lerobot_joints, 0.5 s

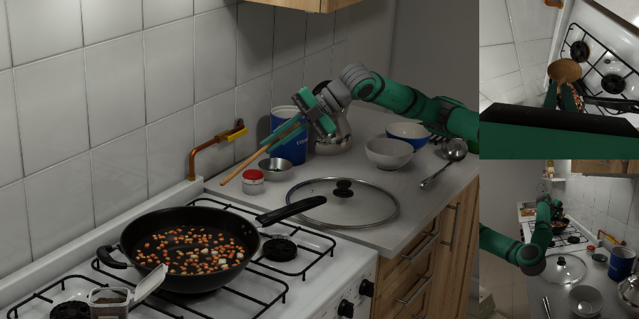R joints 3 76 -69 127 -115 68 -39, 337 553 244, -1 81 -59, -35 -55 -76, 10. Camera -1392 945 983, 90 -17 -40, -17 -98 2
{"j1.pos": 3.2, "j2.pos": 76.2, "j3.pos": -68.8, "j4.pos": 127.0, "j5.pos": -115.4, "j6.pos": 67.7, "j7.pos": -38.8, "grip.pos": 8}

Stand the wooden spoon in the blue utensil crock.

{"j1.pos": 12.8, "j2.pos": 78.7, "j3.pos": -68.7, "j4.pos": 133.1, "j5.pos": -123.0, "j6.pos": 67.1, "j7.pos": -50.6, "grip.pos": 0}
